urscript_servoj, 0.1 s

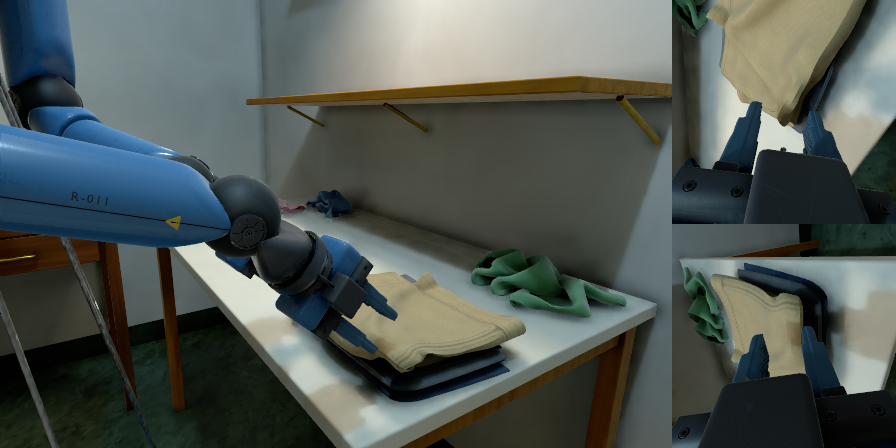R joints -2 -24 99 10 -30 73, 422 -184 103, 71 11 -70, -68 -16 -72, 35. L joints -55 -11 89 -46 -63 -6, 393 17 104, 71 11 -70, -68 -16 -71, 43. Torso joints 841. Base. Camera 184 -595 350, 40 88 -25, 91 -42 0
servoj([-0.0337, -0.4162, 1.7209, 0.1832, -0.5162, 1.2702]) # right
rq_move(161) # right
servoj([-0.9645, -0.1849, 1.5465, -0.8068, -1.1077, -0.1096]) # left
rq_move(137) # left
set_torso([0.841])
set_base([0.000, 0.000, 0.0000])

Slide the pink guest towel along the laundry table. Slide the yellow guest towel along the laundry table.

servoj([-0.0389, -0.4158, 1.7946, 0.1511, -0.6560, 1.1974]) # right
rq_move(142) # right
servoj([-0.9412, -0.1909, 1.6228, -0.7149, -1.1715, -0.1012]) # left
rq_move(132) # left
